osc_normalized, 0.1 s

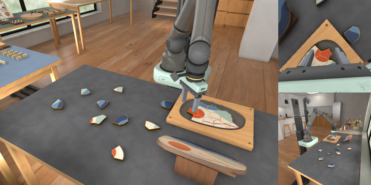R 457 206 862, 0 0 -100, -63 -77 0, 65. Base. Camera 1115 303 1339, -74 -37 -56, -46 89 1

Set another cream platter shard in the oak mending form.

[0.140, -0.085, -0.001, 0.002, 0.002, -0.080, -0.25, 0.000, 0.000, 0.000]
